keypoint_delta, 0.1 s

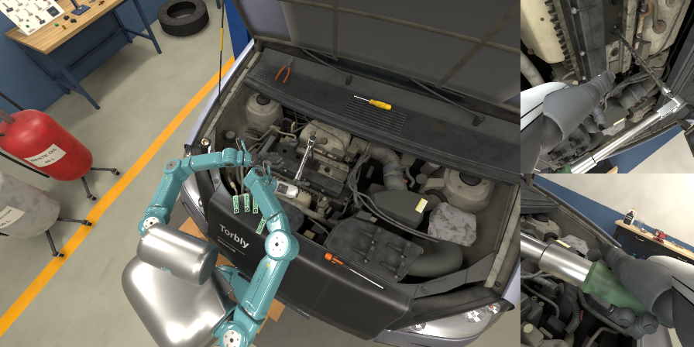R 92 984 430, 40 90 18, 82 -27 -50, 0, tips 65 96 78, 21 32 70, 5 33 60. L 31 904 571, 92 -38 -2, -38 -92 0, 0, tips 64 -96 80, 23 -80 105, 5 -84 111. Base. Camera 2006, -6 88 48, 100 7 0

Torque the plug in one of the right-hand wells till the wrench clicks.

R493490492495502494495503494t499500502i501503493m500506495 L531516487488480511492478508t500500500i500500500m500500500 B500500500
